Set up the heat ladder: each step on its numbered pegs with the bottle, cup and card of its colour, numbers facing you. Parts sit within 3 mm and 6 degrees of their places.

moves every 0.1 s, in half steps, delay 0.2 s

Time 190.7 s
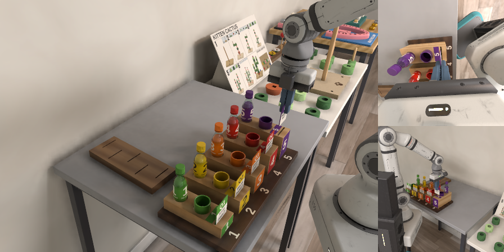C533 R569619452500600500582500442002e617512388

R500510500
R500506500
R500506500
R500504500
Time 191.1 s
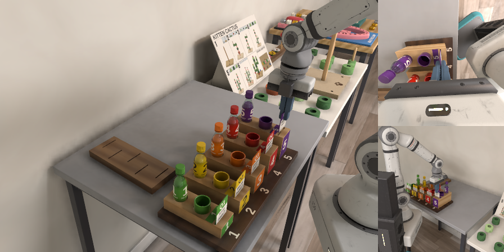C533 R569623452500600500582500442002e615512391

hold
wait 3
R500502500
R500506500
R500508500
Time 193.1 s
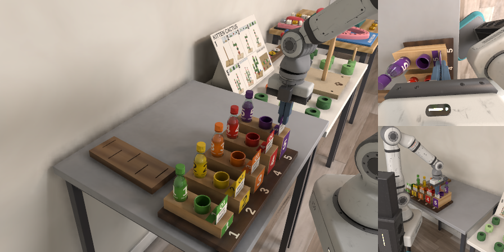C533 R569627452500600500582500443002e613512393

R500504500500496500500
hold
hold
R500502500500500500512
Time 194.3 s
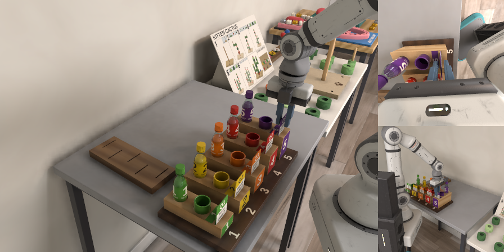C533 R569628452500600500584500445014e612511394

R500472500500500500540
R500442500500500500540
R496416505500500500540
R482402518500500500540
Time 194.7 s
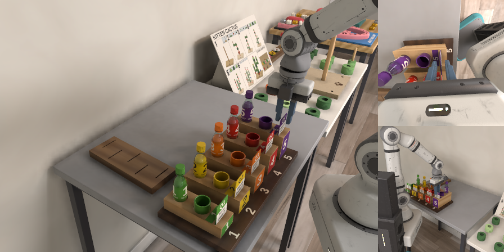C533 R569624452500600500584500445024e614512393

R470400534500500500540
R469402536499500498540
R476408528499500498540
R487432514500500500535
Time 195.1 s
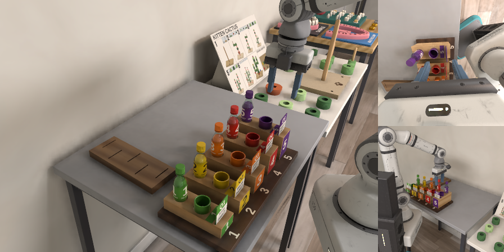C533 R565604457500600501584500445060e618512388

R496460505
R500484500
hold
hold
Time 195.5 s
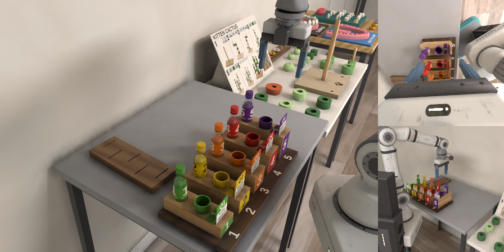C533 R562591459500600501584500445096e618512388

R500500500
hold
hold
hold
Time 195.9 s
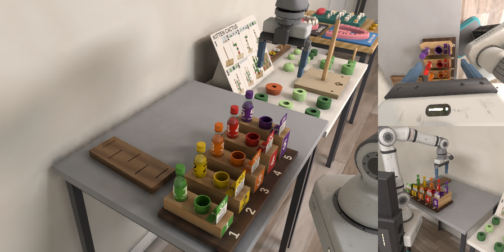C533 R562591459500600500584500445100e618512388

hold
hold
hold
hold
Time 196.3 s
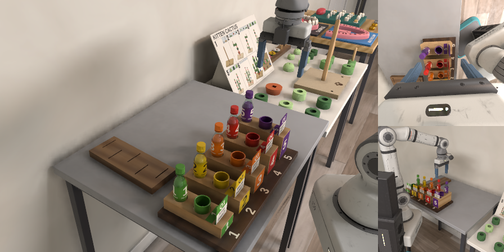C533 R562591459500600500584500445100e618512388

done
